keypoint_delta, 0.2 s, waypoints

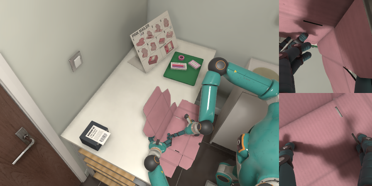R 256 1061 569, -25 87 43, 83 -3 56, 126, tips 0 -76 146, 12 74 147, -12 75 146. L 125 1034 513, 29 48 83, -96 11 27, 52, tips 0 32 145, 12 -37 146, -12 -38 147. Base. Camera 1880, 0 78 62, 100 0 0

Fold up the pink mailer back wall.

R499500503508502504501498496t500506502i500500500m500495502 L478499476496501501504499499t500503501i500499500m500500500 B500500500
